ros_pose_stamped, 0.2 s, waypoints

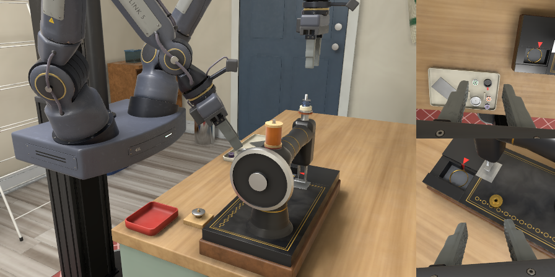R 476 -77 164, 46 31 -83, 55 -83 -1, 46. L 563 216 307, 0 0 -100, 0 -100 0, 42. Base. Camera 814 -787 434, -47 82 -32, 87 49 -1
right_pose: {position: {x: 0.4758, y: -0.0768, z: 0.1644}, orientation: {x: -0.917, y: -0.276, z: -0.275, w: 0.088}}
right_gripper: {position: 0.0458}
left_pose: {position: {x: 0.5625, y: 0.2164, z: 0.3066}, orientation: {x: -1.000, y: 0.001, z: -0.002, w: 0.001}}
left_gripper: {position: 0.0424}
base: {forward: 0.0000, left: 0.0000, turn_left: 0.000}

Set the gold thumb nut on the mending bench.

right_pose: {position: {x: 0.4854, y: -0.0748, z: 0.1395}, orientation: {x: -0.921, y: -0.190, z: -0.334, w: 0.071}}
left_pose: {position: {x: 0.5626, y: 0.2173, z: 0.3064}, orientation: {x: -1.000, y: 0.001, z: -0.003, w: 0.000}}
